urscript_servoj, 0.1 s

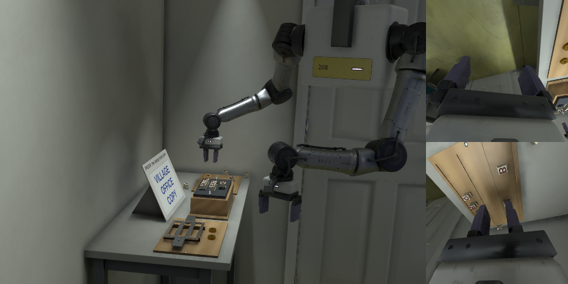R joints -54 25 44 92 54 -67 -65, -15 -626 117, 0 1 -100, 39 -92 -1, 32. L joints 21 -1 -42 79 14 -96 41, 449 -1 139, 0 0 -100, 0 -100 0, 94. Torso joints 597. Base. Camera 1644 666 612, -78 -60 -19, -62 79 3
servoj([-0.9443, 0.4372, 0.7717, 1.5979, 0.9477, -1.1724, -1.1412]) # right
rq_move(168) # right
servoj([0.3749, -0.0117, -0.7298, 1.3869, 0.2403, -1.6760, 0.7227]) # left
rq_move(0) # left
set_torso([0.597])
set_base([0.000, 0.000, 0.0000])

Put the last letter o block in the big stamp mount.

servoj([-0.9172, 0.4600, 0.7822, 1.4024, 1.0069, -1.0945, -1.2808]) # right
servoj([0.3753, -0.0113, -0.7298, 1.3878, 0.2400, -1.6773, 0.7227]) # left
set_base([0.000, 0.000, 0.0003])
